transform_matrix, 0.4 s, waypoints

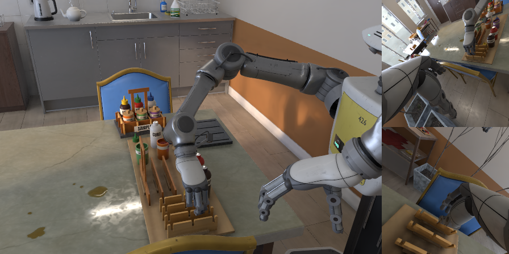R 605 105 118, -2 7 -100, -19 98 7, 15, tips 16 35 134, 26 66 136, 7 66 135, -11 43 72. L 454 400 350, 0 0 -100, -91 42 0, 104, tips 9 10 133, 25 -112 135, 7 -113 135, -11 -113 131. Base. Camera 694 829 763, -8 -88 -47, -100 8 1
right matrix: -0.981 -0.191 -0.021 0.605 -0.192 0.979 0.065 0.105 0.008 0.068 -0.998 0.118; gripper: 0.015; thumb: 0.016 0.035 0.134; index: 0.026 0.066 0.136; middle: 0.007 0.066 0.135; ring: -0.011 0.043 0.072
left matrix: -0.419 -0.908 -0.001 0.454 -0.908 0.419 -0.003 0.400 0.003 0.000 -1.000 0.350; gripper: 0.104; thumb: 0.009 0.010 0.133; index: 0.025 -0.112 0.135; middle: 0.007 -0.113 0.135; ring: -0.011 -0.113 0.131
base: 0.000 0.000 0.000

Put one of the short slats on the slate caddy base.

right matrix: -0.982 -0.190 -0.016 0.605 -0.191 0.979 0.066 0.105 0.004 0.068 -0.998 0.083; middle: 0.006 0.066 0.135
left matrix: -0.420 -0.908 -0.001 0.453 -0.908 0.420 -0.002 0.400 0.002 0.000 -1.000 0.350
